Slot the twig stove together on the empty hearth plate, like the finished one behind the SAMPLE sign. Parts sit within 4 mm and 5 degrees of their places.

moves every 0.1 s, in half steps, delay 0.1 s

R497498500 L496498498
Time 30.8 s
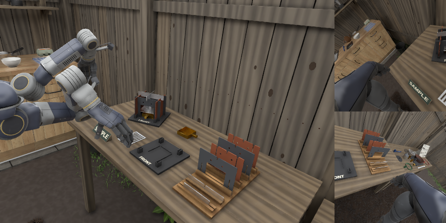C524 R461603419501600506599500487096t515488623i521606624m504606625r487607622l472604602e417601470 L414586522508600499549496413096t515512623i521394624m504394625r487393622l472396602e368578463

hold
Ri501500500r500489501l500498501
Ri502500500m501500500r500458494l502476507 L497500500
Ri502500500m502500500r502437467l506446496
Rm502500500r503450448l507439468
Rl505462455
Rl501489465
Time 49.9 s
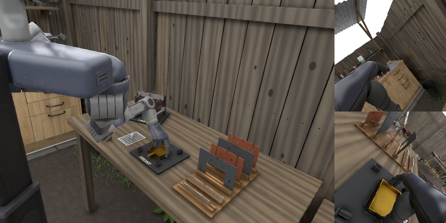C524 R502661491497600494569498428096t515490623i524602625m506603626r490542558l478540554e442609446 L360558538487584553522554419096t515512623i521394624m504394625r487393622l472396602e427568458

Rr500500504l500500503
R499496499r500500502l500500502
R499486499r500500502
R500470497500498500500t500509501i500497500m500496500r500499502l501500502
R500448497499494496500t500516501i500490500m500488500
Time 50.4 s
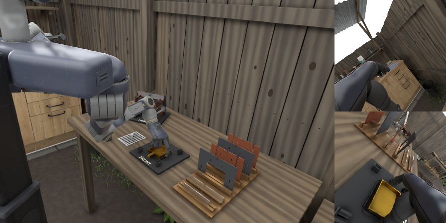C524 R502659491497600494570498428096t515489623i524602625m506605625r490541565l478539559e442609446 L360558538487584553522554419096t515512623i521394624m504394625r487393622l472396602e427568458

R503430497497488491500t500515501
R513424496495480486500t500513500i500494499m500488500e486500497
R521430494492474480500t500513500i500492499m500488500e489506491
R530436494494470479500t500514500i500490500m500488500
R540442490495470477500t500512500i500490500m500488500
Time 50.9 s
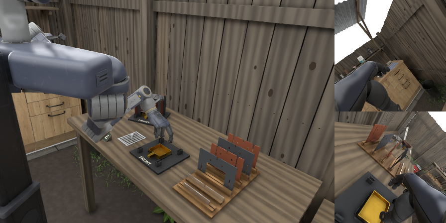C524 R505642490508599491578488439064t515510624i524590626m506588625r490540566l479539560e439609445 L360558538487584553522554419096t515512623i521394624m504394625r487393622l472396602e427568459

R547448489497470479500t500510500i500489500m500488500
R551452488499470479500t500508500i500488500m500488500
R559456487501468480500t500508500i500488500m500488500
R563460485502468482500t501502500i500492500m500494500
R567462484506468483500t501503500i500493500m500496500
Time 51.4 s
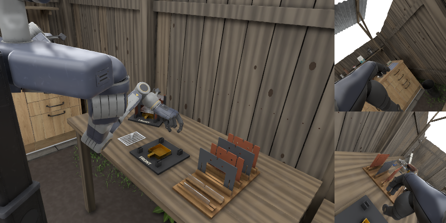C524 R521627488531595496589469467027t515527624i524570626m506567626r490540566l479539560e443618435 L360558538487584553522554419096t515512623i521394624m504394625r487393622l472396602e427568459

R570466484508466485500t501503499i500497499m500497499
R574470483508466488500t501514496i499493498m500493497r500500498l500500498
R579474482509466492500t500503499i500497499m500498499r499500500l500499500e523514487
R581478482509464497500t500508498i499494499m500496499r500500498l500500498
R581480482510464502500t499496501i500502500m500501501r500500501l500500501
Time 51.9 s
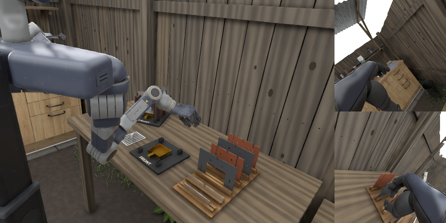C524 R539619485540591512592461491011t516535622i523562624m506561624r490540565l479539559e448623430 L360558538487584553522554419096t515512623i521394624m504394625r487393622l472396602e427568459

R581484482510464505500t500505499i500498499m500498499r500501499l500500499
R581488482510464507500t499494502i501504501m500504501r500500502l500500501
R583492483510466510500
R581496485508466512500
R578500487505466514500t500497501m500501501
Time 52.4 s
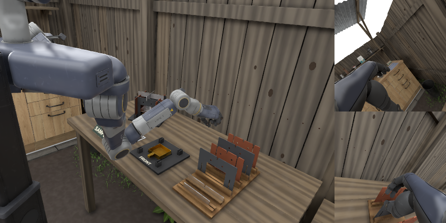C524 R564616481526591531592467522017t515531624i524564625m506564625r490540566l478539559e467619439 L360558538487584553522554419096t515512623i521394624m504394625r487393622l472396602e427568459

R575502487504466519500
R574504489502466520500
R574506489501468518500
R571508488498468518500
R567512490496468520500
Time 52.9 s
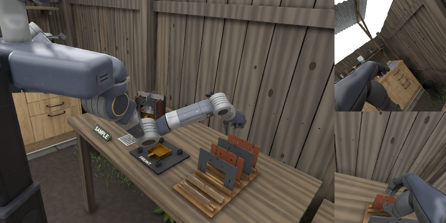C524 R584617478500593536585481549020t515529625i524564625m506564625r490540566l478539559e496605443 L360558538487584553522554419096t515512623i521394624m504394625r487393622l472396602e427568459

R564514490496470520500
R558516492495472518500
R546514493495480513500
R530512494495488507500
R511506498
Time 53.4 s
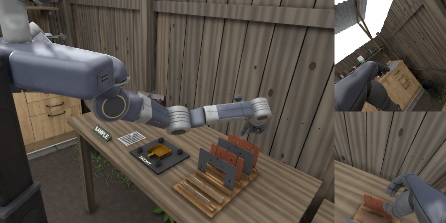C524 R598621476478593530573495568020t515529625i524564625m506564625r490540566l478539559e517590436 L361558538487584553522554419096t515512623i521394624m504394625r487393622l472396602e427568459

R500500500500498500500
hold
hold
hold
hold
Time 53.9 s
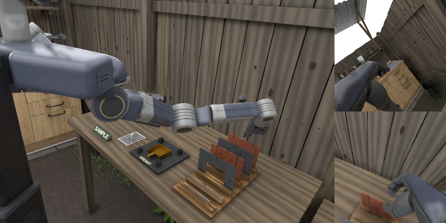C524 R600623475475593529571497570020t515529625i524564625m506564625r490540566l478539559e520587433 L360558538487584553522554419096t515512623i521394624m504394625r487393622l472396602e427568459

hold
hold
hold
R494506497499502501500
R493516498
R492530500497500503500
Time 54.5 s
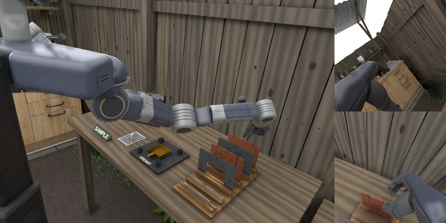C524 R600624475475593528572498570020t515529625i524564625m506564625r490540566l478539559e520588433 L360558538487584553522554419096t515512623i521394624m504394625r487393622l472396602e427568459

R493542501497500503500
R493542501
R493536501t500506500i500497501m500495500
R494526503i500496501
R494516500t500506500i500495500m500494500
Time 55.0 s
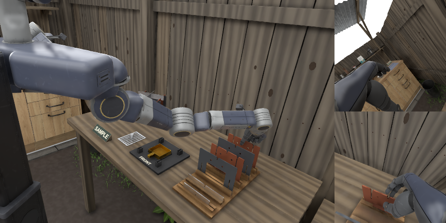C524 R598634476474593527572500570015t515532625i524563626m506562626r490540566l478539559e519591432 L360558538487584553522554419096t515512623i521394624m504394625r487393622l472396602e427568459

R497506497t500506500i500493500m500494500
Rt500505500i500493500m500494500
Rt500505500i500493500m500494500
Ri499496499m500498499
Rt501509497i498496498m500496498r500500499l501500499
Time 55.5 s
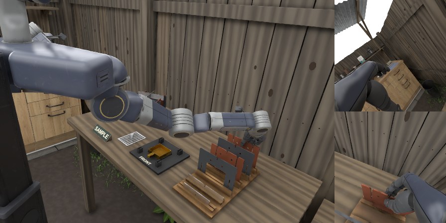C524 R598636476474593527572500570001t515539625i524554626m506554626r490540566l478539559e519592432 L360558538487584553522554419096t515512623i521394624m504394625r487393622l472396602e427568459

Rt502517493i498493496m499493495r500500497l501500497
R499498499t503522490i498490495m499490494
Rt502520491r500500497l501500497
Rt502521491m499490495r500500497l501500498
Rt501514495i498493498m499493497l500500498
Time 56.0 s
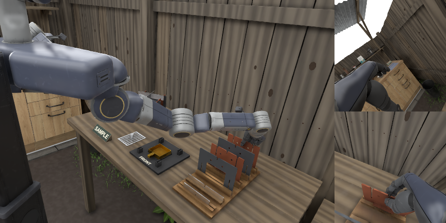C524 R598636476474593527572500570000t515541624i524553625m506554625r490540562l479539556e519592432 L360558538487584553522554419096t515512623i521394624m504394625r487393622l472396602e427568459

Rr500500497l500500498
R497488497l500500498
R496478498r500501497l500501498
R497460500t502516494m500492496l500501498
R497440500t502518493i498491497m500491496r500501498
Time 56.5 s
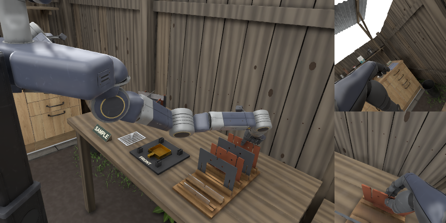C524 R598634476474593527572500570000t514540624i524553626m506554625r490540558l479540553e519592432 L361558538487584553522554419096t515512623i521394624m504394625r487393622l472396602e427568459

R497420497t503520492i498490496m499490495r500501498l500501499e509468513 L493500498500500500500
R496412498t503521491l500501499e508464514
R496408498r499501499e511462512
R497410497r499502499
R497408497 L497498497
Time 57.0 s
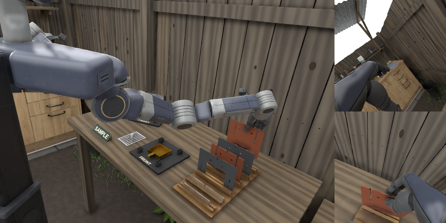C524 R598614476474593527572500570000t514540624i524552625m505554625r490542556l478541551e520585436 L360558538487584552521554419096t515512623i521394624m504394625r487393622l472396602e427568459

R497408497
R497416497
R496430496
R496450498
R496468498
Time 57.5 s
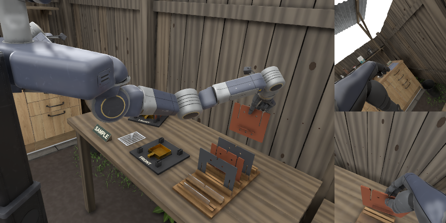C524 R599593476474593527572500570000t514540624i524552625m505554625r490543556l478541551e524573436 L360558538487584552521554419096t515512623i521394624m504394625r487393622l472396602e427568459

R496482498
hold
hold
hold
hold
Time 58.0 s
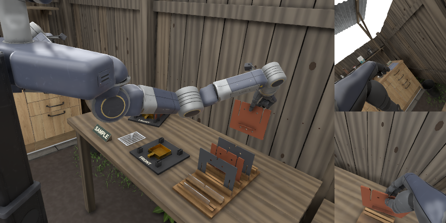C524 R599591476474593527572500570000t514540624i524552625m505554625r490543556l478541551e524572436 L360558538487584552521554419096t515512623i521394624m504394625r487393622l472396602e427568459

hold
hold
hold
B500502497
R494494497 B502509487
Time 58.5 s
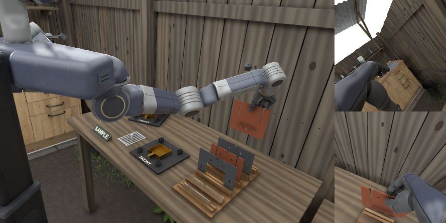C524 R599591476474593527572500570000t514540624i524552625m505554625r490543556l478541551e524573436 L360558538487584552521554419096t515512623i521394624m504394625r487393622l472396602e427568459

B505518472
B508527458
B510534446
B512540438
B513544431
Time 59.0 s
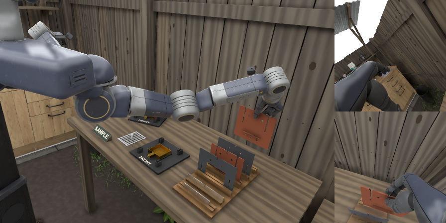C524 R597591455478593530581500559000t514540624i524552625m505554626r490543556l478541551e519573429 L371558551495584554510554416096t515512623i521394624m504394625r487393622l472396602e425568463

B514546428
Rt504521491i497491496m500489494 B514545428
B513543432
B512539438
B510534447
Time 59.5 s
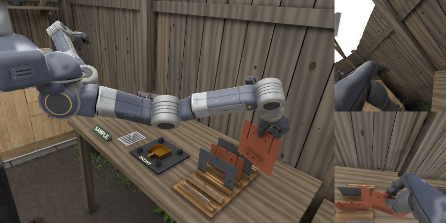C524 R587591418487593535594500535000t514540624i524553625m507554625r490543556l478541551e504573412 L394558570509584553487554417096t515512623i521394624m504394625r487393622l472396602e423568470

B508526458
B505518471
B502509486
hold
hold
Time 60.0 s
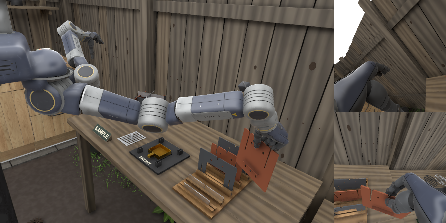C524 R580591403491593536597500524000t514540624i524553625m507553625r490543556l478541551e495573406 L405558576515584552478554419096t515512623i521394624m504394625r487393622l472396602e423568473

hold
hold
hold
hold
hold
